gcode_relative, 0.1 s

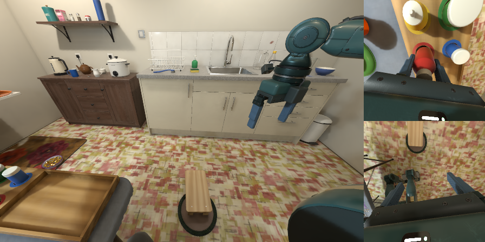R 337 -366 269, 0 0 -100, 0 -100 0, 110. L 458 512 92, 0 0 -100, 72 -69 0, 47. Base. Camera 115 -25 471, 80 -24 -55, -29 -96 0

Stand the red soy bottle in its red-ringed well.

T2 G91 G1 X0.3 Y0.5 Z-1.1 A0.0 B0.0 C0.0 S39.1
